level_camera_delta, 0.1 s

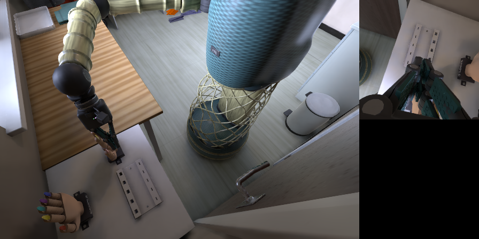R -240 532 235, 23 89 -39, -85 -1 -53, 1. Base. Camera 759, -2 86 52, 100 2 0

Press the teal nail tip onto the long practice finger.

R464464518500501500499 B500500500
